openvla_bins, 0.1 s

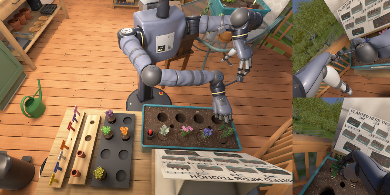R 400 112 755, 31 73 60, -6 65 -76, 0, tips 16 40 124, 24 53 125, 7 53 125, -10 43 56, -22 42 51. L 422 -148 743, -4 57 82, -41 -76 51, 96, tips 15 12 123, 21 -106 124, 4 -106 125, -13 -107 122, -28 -104 102. Base. Camera 1699, 4 -57 -82

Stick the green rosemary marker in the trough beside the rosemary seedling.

128 129 130 128 128 129 0 128 128 128 128 128 128 128 128 128 128 128 128 128 128 128 128 128 128 128 128 128 255 128 128 128 128 128 128 128 128 128 128 128 128 128 128 128 128 128 128
